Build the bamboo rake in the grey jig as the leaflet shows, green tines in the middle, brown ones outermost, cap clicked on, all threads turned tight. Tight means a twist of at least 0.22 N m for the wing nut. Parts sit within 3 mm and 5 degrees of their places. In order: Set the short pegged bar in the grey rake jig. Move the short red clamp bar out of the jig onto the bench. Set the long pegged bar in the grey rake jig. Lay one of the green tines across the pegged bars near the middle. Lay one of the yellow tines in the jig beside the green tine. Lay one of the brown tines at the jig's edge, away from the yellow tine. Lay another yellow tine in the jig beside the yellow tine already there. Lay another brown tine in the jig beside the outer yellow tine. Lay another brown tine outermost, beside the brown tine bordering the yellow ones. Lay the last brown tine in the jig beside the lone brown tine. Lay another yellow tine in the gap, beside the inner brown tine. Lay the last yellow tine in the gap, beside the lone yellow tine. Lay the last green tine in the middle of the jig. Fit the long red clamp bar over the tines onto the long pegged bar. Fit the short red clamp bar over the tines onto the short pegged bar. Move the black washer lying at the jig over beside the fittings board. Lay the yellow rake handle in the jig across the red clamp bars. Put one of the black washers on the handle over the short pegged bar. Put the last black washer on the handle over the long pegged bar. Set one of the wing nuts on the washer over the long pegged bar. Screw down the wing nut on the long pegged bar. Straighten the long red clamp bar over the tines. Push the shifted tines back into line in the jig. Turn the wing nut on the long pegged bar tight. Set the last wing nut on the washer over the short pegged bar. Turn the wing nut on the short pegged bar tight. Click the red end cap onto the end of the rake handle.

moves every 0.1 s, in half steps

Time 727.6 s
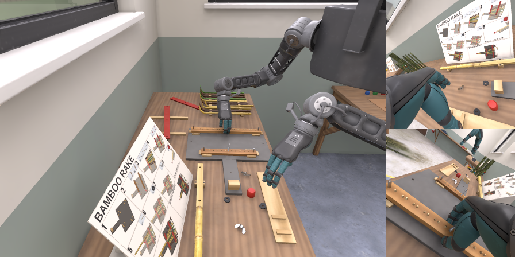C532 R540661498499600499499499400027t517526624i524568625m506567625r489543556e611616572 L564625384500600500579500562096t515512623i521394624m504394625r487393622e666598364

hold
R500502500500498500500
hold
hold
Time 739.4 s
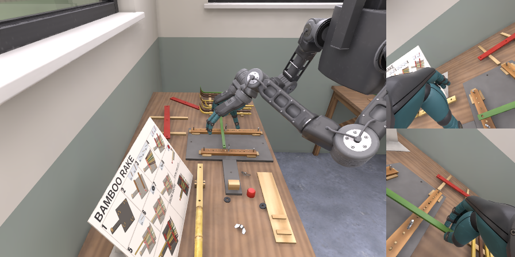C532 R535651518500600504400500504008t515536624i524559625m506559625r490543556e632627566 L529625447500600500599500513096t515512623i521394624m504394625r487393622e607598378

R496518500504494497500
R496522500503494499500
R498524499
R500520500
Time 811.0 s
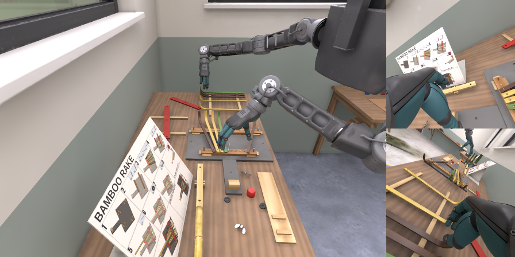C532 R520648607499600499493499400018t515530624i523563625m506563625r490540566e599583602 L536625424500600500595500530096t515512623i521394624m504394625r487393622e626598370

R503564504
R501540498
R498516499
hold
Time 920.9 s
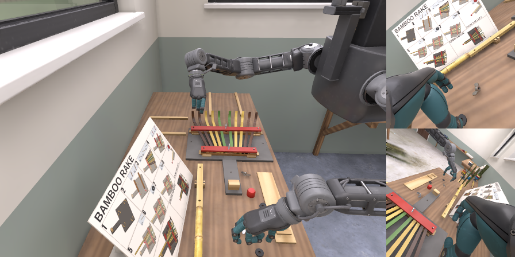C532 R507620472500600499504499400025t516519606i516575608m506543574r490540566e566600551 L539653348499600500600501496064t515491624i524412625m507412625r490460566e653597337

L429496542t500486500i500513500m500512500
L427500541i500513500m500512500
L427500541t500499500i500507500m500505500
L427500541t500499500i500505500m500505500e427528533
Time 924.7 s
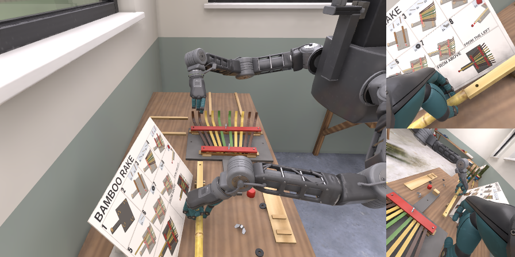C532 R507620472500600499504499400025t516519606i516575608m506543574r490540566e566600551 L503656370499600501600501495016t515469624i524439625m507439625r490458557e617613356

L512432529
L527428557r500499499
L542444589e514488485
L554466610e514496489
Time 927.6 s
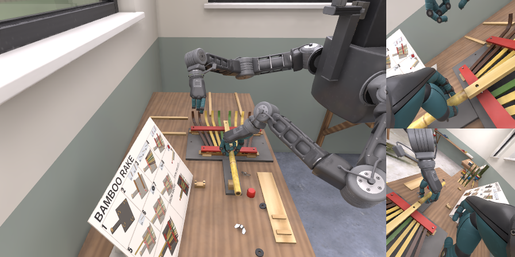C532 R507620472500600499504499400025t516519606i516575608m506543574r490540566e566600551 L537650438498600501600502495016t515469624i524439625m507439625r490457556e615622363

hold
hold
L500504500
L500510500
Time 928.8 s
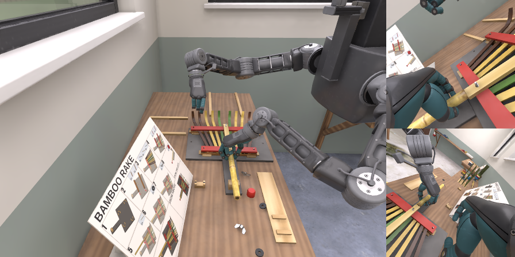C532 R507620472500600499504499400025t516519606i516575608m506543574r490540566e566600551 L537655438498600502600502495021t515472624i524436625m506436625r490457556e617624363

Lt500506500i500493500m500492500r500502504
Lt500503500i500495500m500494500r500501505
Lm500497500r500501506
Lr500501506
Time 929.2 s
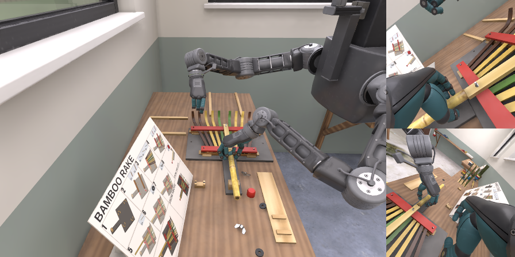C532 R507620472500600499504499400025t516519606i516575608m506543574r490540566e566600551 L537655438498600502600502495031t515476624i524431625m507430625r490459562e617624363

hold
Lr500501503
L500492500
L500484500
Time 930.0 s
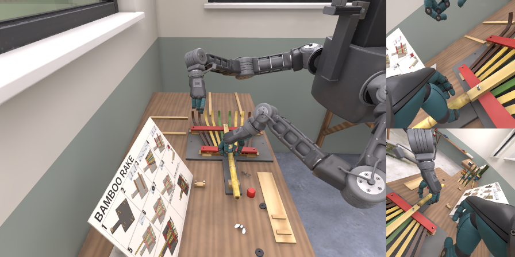C532 R507620472500600499504499400025t516519606i516575608m506543574r490540566e566600551 L537651438498600502600502495031t515476624i524430625m507430625r490460566e616623363

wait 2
Lt500501501i500498501m500501500
Lt500509501i499489502m499509494
Lt500521502i497477502m498519479
Lt500530499i495473499m499524461
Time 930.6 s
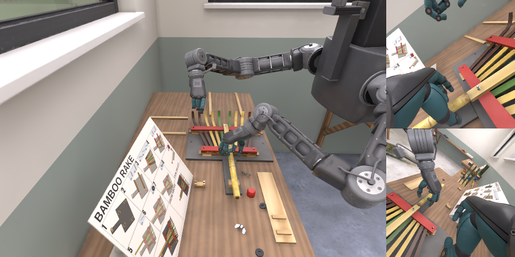C532 R507620472500600499504499400025t516519606i516575608m506543574r490540566e566600551 L537651438498600502600502495047t515491627i522412628m505446610r490460566e616623363

Lt500526497i494477496m501515460
Li494487496m501504477
Lm501502491
Lm500501495
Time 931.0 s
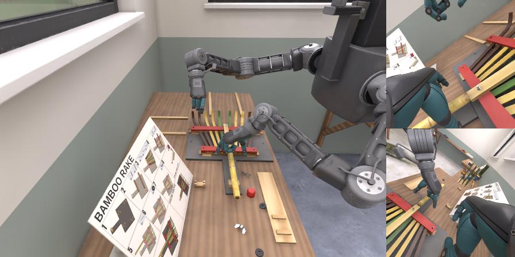C532 R507620472500600499504499400025t516519606i516575608m506543574r490540566e566600551 L537651438498600502600502495071t515511623i515395624m506457577r490460566e616623363

hold
Lt500501500
Lt500494501i500506501
L501496494500504500500t500489501i500518498
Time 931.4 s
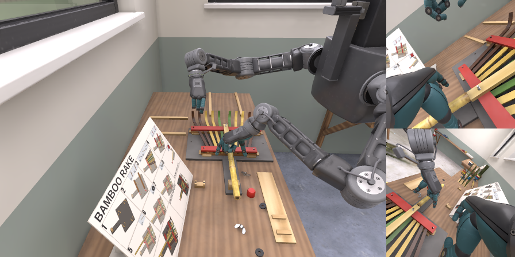C532 R507620472500600499504499400025t516519606i516575608m506543574r490540566e566600551 L537651438498600502600502495067t515509624i515399624m506457574r490460566e616623363

L502490483499506502500t500486501i500517496
L502486461499512502500i500515487
L505488437500520500500t500495499i501512486
L509492408501528498500t500498497i501511489
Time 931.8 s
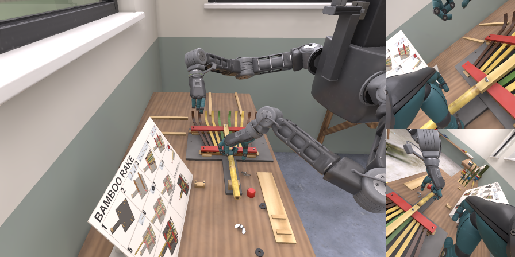C532 R507620472500600499504499400025t516519606i516575608m506543574r490540566e566600551 L538648429498600501599502484042t515497625i516422610m506457574r490460566e620619357

L512494387500536500500t500494492i501508495
L513498374500540500500t501489484i501503499e584436433
L513498370498542499500t501490484i500502500
L513498365498542499500t501490490
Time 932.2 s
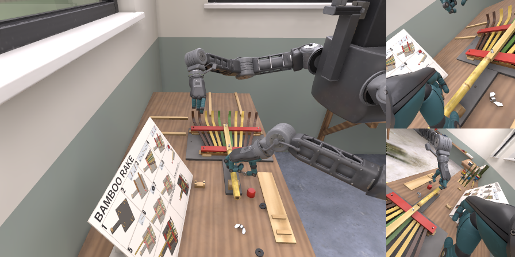C532 R507620472500600499504499400025t516519606i516575608m506543574r490540566e566600551 L540648403498600501590502457027t516484608i517428608m506457574r490460566e637607344

L513500365500544500500t499501502i500502500
L513502365500544500500t500498501i501505499m500500499r500500499
L512500367500544500500t500498499i500501500m500499500r500500501
L514504368498544499500i500503499m500500499r500500499
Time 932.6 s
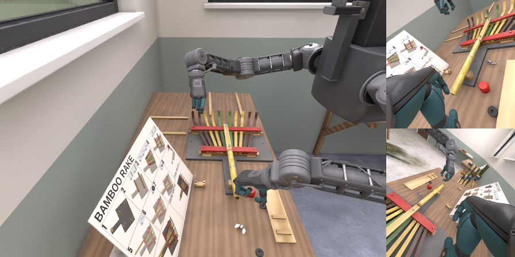C532 R507620472500600499504499400025t516519606i516575608m506543574r490540566e566600551 L542648375498600501573502432022t516481608i517431607m506456574r490460566e647600339

L514508368498544499500t501492496i501506497m500500497r500500497
L513520374498542499500t501497499i500498501m500500501r500500501
L510534384500538500500r500500502
L509552412498530499500i499495502
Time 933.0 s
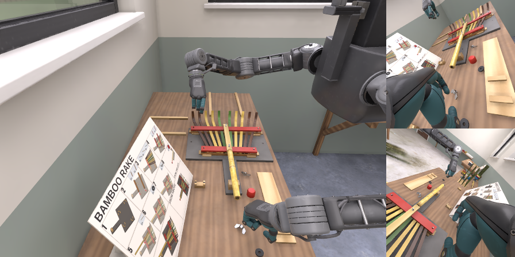C532 R507620472500600499504499400025t516519606i516575608m506543574r490540566e566600551 L544653350499600502552502415019t517477607i517430608m506457574r490460566e643602340

L506564445498518499500
R500500500 L504560475498510499500
L502544492
L500522500
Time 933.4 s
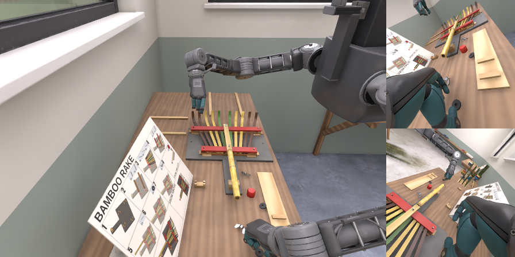C532 R507620472500600499504499400025t516519606i516575608m506543574r490540566e566600551 L545663345499600501546502411020t517477607i517429608m506456574r490460566e639607343

hold
hold
hold
L501512498
L501522498498498499500
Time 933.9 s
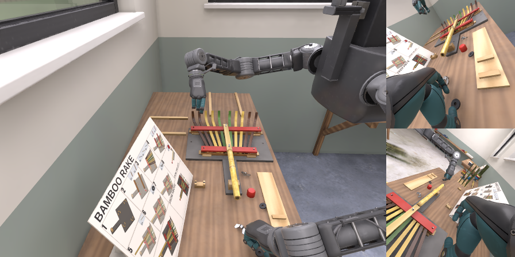C532 R507620472500600499504499400025t516519606i516575608m506543574r490540566e566600551 L545664345499600501546501411020t517477607i517429608m506456574r490460566e639607343

L501528498e497502501
L500526500
L500516500
hold
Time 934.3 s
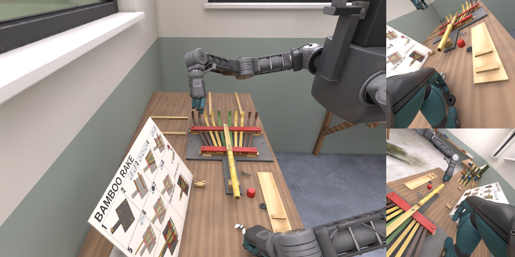C532 R507620472500600499504499400025t516519606i516575608m506543574r490540566e566600551 L545669344499600500547501412020t517477607i517429608m506456574r490460566e639608343

L500502500
Lt500495499i500505500
hold
hold
Lt500498500i500505500
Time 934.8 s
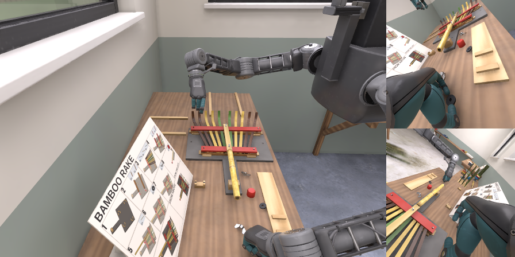C532 R507620472500600499504499400025t516519606i516575608m506543574r490540566e566600551 L545669344499600500547501412013t517473606i517433607m506456574r490460566e639608343

hold
Lt500498500i500505500
Lt500497500i500505500
Lt500501500i500501500
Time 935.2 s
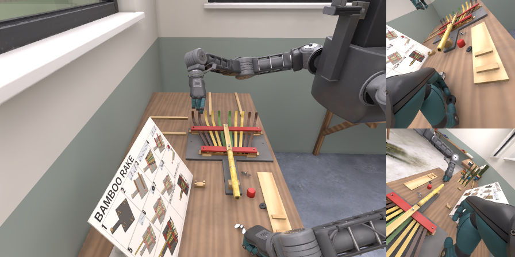C532 R507620472500600499504499400025t516519606i516575608m506543574r490540566e566600551 L545669344499600500547501412010t517471606i518437608m506457574r490460566e639608343

Lt500499499i500502499m500500499r500500498
Lt501497498i501503498m500500497r500500497
Lt501496499i501504499r500500497
Lm500500497r500500497
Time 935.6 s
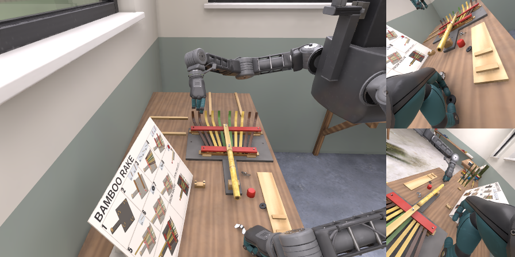C532 R507620472500600499504499400025t516519606i516575608m506543574r490540566e566600551 L545669344499600500547500412009t517471606i518437608m506457572r490460564e639608343

Lm500500497r500500497
Lm500500497r500500497
Lm500500497r500500497
L502500501
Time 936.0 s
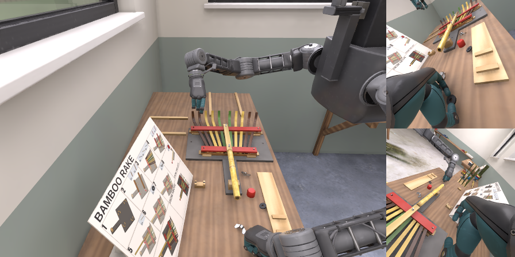C532 R507620472500600499504499400025t516519606i516575608m506543574r490540566e566600551 L545669344499600500547500412009t518470607i518437608m506456568r490460560e639608343

L500492500i500505498m500500497r500499498
L500478500
L500458500
L500444504500498500500m500499499r500498499
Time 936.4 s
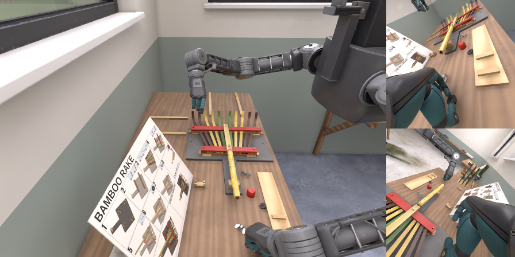C532 R507620472500600499504499400025t516519606i516575608m506543574r490540566e566600551 L545665345499600500547500412008t518470607i518438608m506456565r490459558e639606342

L497430528500490500500
L495426558500484500500
L492438590500476500500
L491460614500470500500
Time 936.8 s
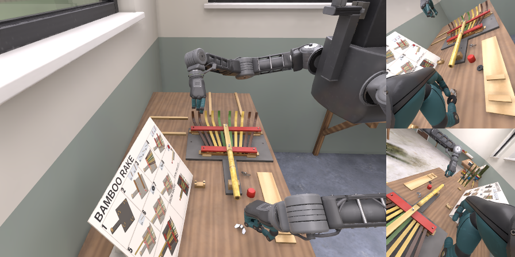C532 R507620472500600499504499400025t516519606i516575608m506543574r490540566e566600551 L544651355499600500556500417009t518470607i518438608m506456564r490457557e644601340

L491480628500466500500
L491492632502464501500e504490497
L489496631502464501500e490500502
L489498631502464501500
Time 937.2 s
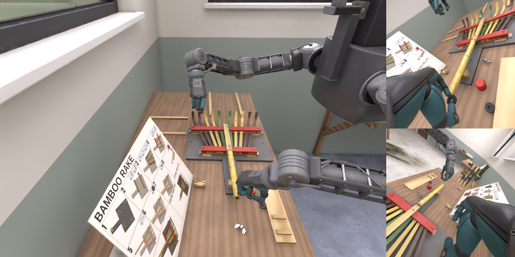C532 R507620472500600499504499400025t516519606i516575608m506543574r490540566e566600551 L543648381500600499575500433009t518470607i518438608m506456564r490457557e645600339

L491500632502464501500
L491500632502464501500
L489500631502464501500
L487500630502464501500
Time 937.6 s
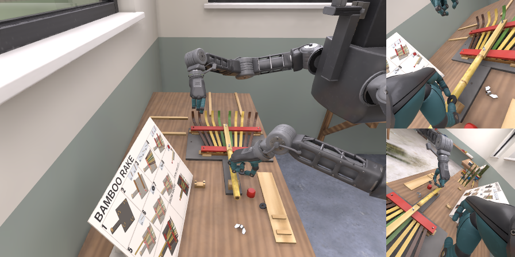C532 R507620472500600499504499400025t516519606i516575608m506543574r490540566e566600551 L541648408500600500589500454009t518470607i518438608m506456564r490457557e636607344

L489500631500464500500
L489500631500464500500
L489502627502464501500
L490504621502466501500
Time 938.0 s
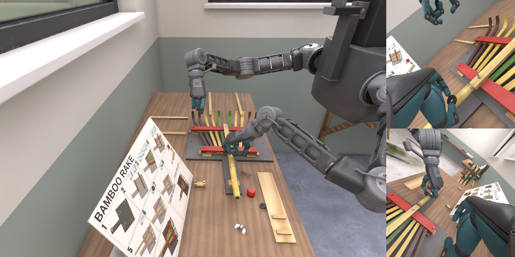C532 R507620472500600499504499400025t516519606i516575608m506543574r490540566e566600551 L540648432500600500597500474009t518470607i518438608m506456564r490457557e618619358

L490506603500470500500e428530584
L492508581500476500500e445518573
L495512554500486500500
L498512530499492502500
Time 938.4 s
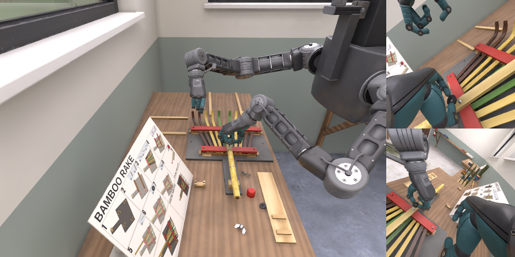C532 R507620472500600499504499400025t516519606i516575608m506543574r490540566e566600551 L538650453500600501600500494009t518470607i518438608m506456564r490457557e607624373

L501510512
hold
hold
hold
hold
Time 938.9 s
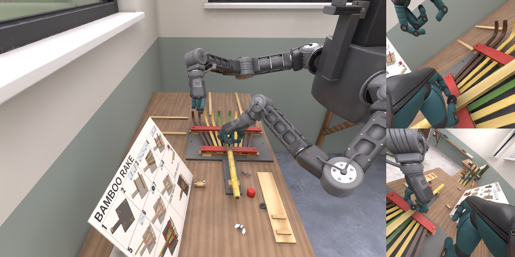C532 R507620472500600499504499400025t516519606i516575608m506543574r490540566e566600551 L538651455499600500600501496009t518470607i518438608m506456564r490457557e606624375

L500500500502500501500
L500500500503500504500
L499502497502500505500
L499502497499500506500
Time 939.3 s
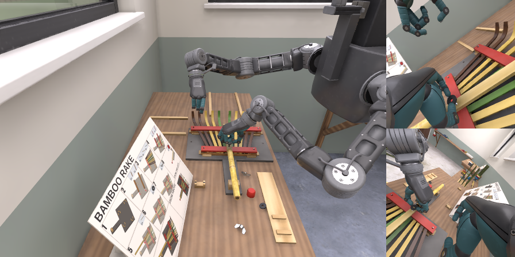C532 R507620472500600499504499400025t516519606i516575608m506543574r490540566e566600551 L538651454497600501600503496009t518470607i518438608m506456564r490457557e607625374

L500506500500500504500t499498498i501504498
L502508501
L502512501
L500510500
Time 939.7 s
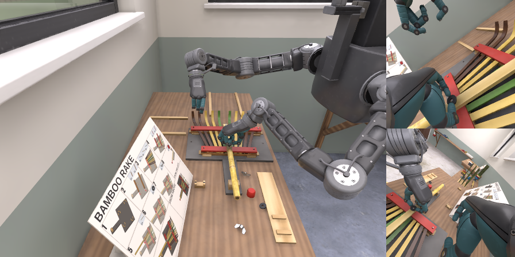C532 R507620472500600499504499400025t516519606i516575608m506543574r490540566e566600551 L538653454495600501600505496009t517470607i518437608m506456564r490457557e608626374

hold
L500502500
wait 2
L500504500
L500508500
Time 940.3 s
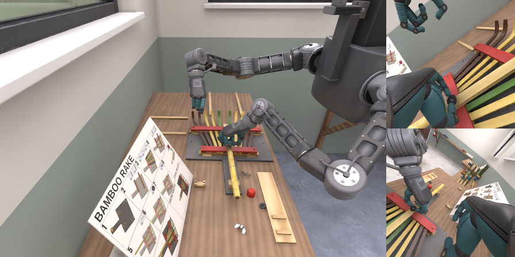C532 R507620472500600499504499400025t516519606i516575608m506543574r490540566e566600551 L538654454495600501600505496009t517470607i518437608m506456564r490457557e609626374

L500510500501500503500
L500510500i500503499
Lt500499500i500501500
Lt500501500i500499500
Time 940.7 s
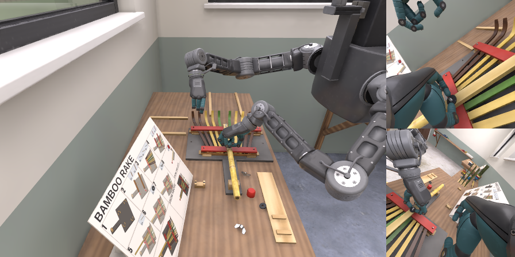C532 R507620472500600499504499400025t516519606i516575608m506543574r490540566e566600551 L538656455494600502600506496009t517470607i518437608m506456564r490457557e609627373

Lt500504500i500497500
Lt500506500i500494500
Li499494499m500501504r500502504
Lm500501507r500502506
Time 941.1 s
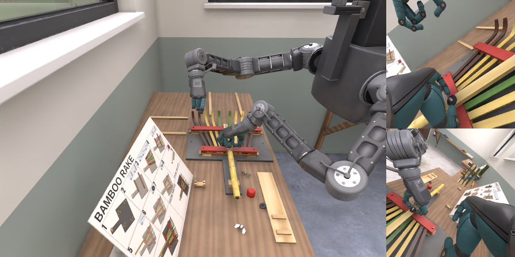C532 R507620472500600499504499400025t516519606i516575608m506543574r490540566e566600551 L538656454494600502600506496017t517475607i518432608m506456566r490458558e610627373

Li499498500m500501507r500502506
Lm500500505r500501505
Lt499500500
Lm500500502
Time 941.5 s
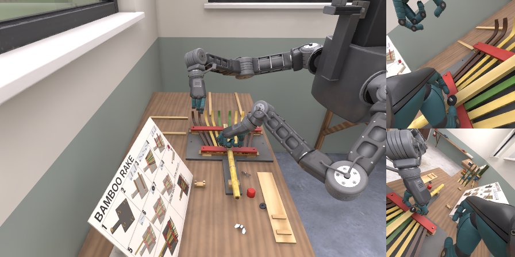C532 R507620472500600499504499400025t516519606i516575608m506543574r490540566e566600551 L538656454494600502600506496018t517476607i517430608m506457574r490460565e609627373

Lm500500501
hold
L500492500
L500486500
L500480500
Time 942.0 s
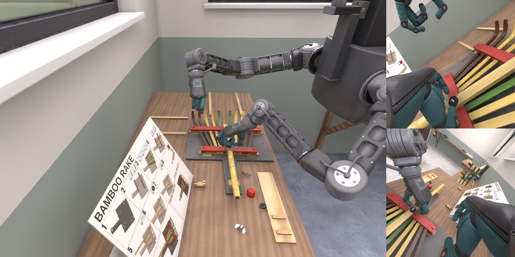C532 R507620472500600499504499400025t516519606i516575608m506543574r490540566e566600551 L538654454494600501600506496018t517476607i517430608m506457574r490460566e609626373

L500482500
L500488500
hold
hold
L501494494500498500500t500501500i500499500
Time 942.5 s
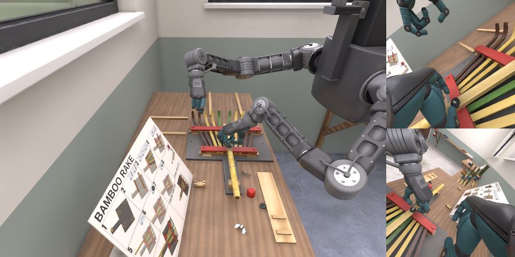C532 R507620472500600499504499400025t516519606i516575608m506543574r490540566e566600551 L538652454494600502600506496018t517476607i517430608m506457574r490460566e609626374

L504490484499494497500
L509488464498486495500
L514490446496478491500
L523492424495470488500e515486470
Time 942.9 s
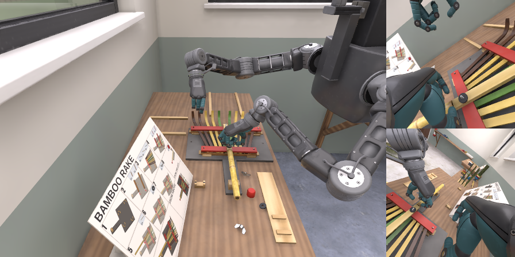C532 R507620472500600499504499400025t516519606i516575608m506543574r490540566e566600551 L540650448497600500600503505019t517477607i517429608m506457574r490460566e610625371

L527494408494464486500e521482463
L529496389491458482500e527482460
L531498381490454479500e532484460
L533500378490452479500e534484459
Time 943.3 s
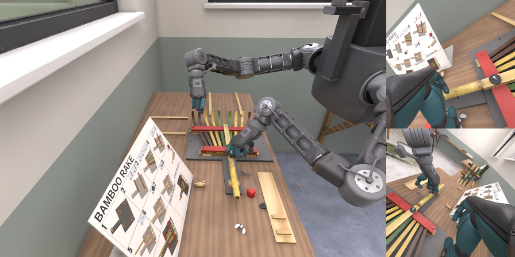C532 R507620472500600499504499400025t516519606i516575608m506543574r490540566e566600551 L546649426510599496594492533019t517477607i517429608m506457574r490460566e615621363

L533502378492452480500e536484460
L533504378489452481500e537482463
L533510378489452481500e533462456
L530522388491456482500e531446453
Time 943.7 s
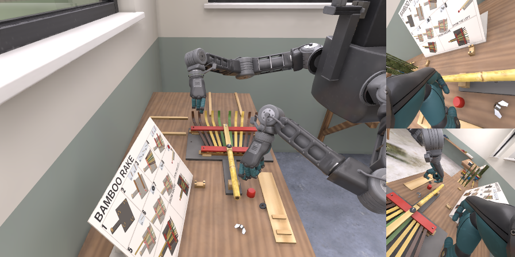C532 R507620472500600499504499400025t516519606i516575608m506543574r490540566e566600551 L553650401525597496576484563019t517477607i517429608m506457574r490460566e623616354

L526532401492462485500e528456463
L519546431495472488500e522486482
L511556461497484492500
L505550485
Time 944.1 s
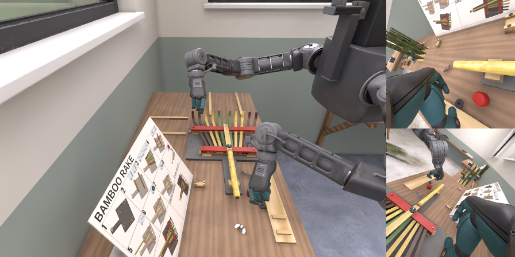C532 R507620472500600499504499400025t516519606i516575608m506543574r490540566e566600551 L557658386534594498559480578019t517477607i517429608m506457574r490460566e628612349

L501534494498498499500
L501518498
hold
hold
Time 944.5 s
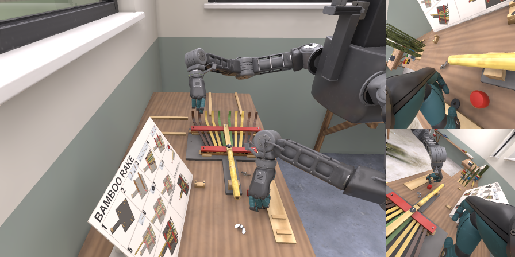C532 R507620472500600499504499400025t516519606i516575608m506543574r490540566e566600551 L557663385534594498558480579019t517477607i517429608m506457574r490460566e628613349

hold
L503508499
L506520501
L509526500502500501500
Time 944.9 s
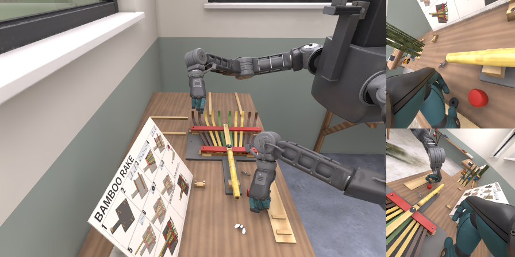C532 R507620472500600499504499400025t516519606i516575608m506543574r490540566e566600551 L558666385534594498558481579019t517477607i517429608m506457574r490460566e629614349

L509524500
L507514499
hold
hold
Lt501495500i501505500
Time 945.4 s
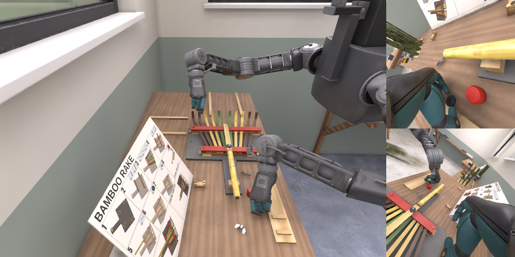C532 R507620472500600499504499400025t516519606i516575608m506543574r490540566e566600551 L559668385533594499558481579019t517477607i517429607m506457574r490460566e631614349

hold
hold
Lt500498500i500505501
hold
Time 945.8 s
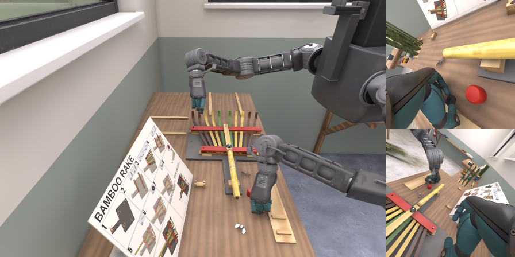C532 R507620472500600499504499400025t516519606i516575608m506543574r490540566e566600551 L559668385534594499558480579011t517472607i518435608m506457574r490460566e631614349

Lt500498499i500505500
Lt500497500i500501500
Lt500500499i500502499
Lt500498498i501504498m500500498r500500498
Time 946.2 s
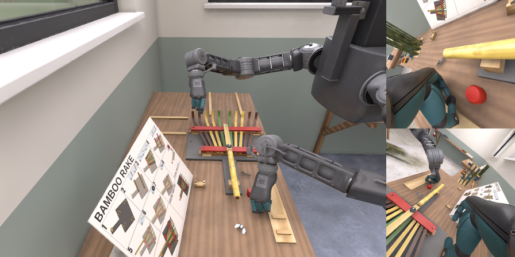C532 R507620472500600499504499400025t516519606i516575608m506543574r490540566e566600551 L559668385534594499558480579010t517471607i518437608m506457574r490460566e631614349

Lm500500497r500500497
L500502500t501497499i501504499m500500497r500500497
Lm500500497r500500497
Lm500500497r500500497
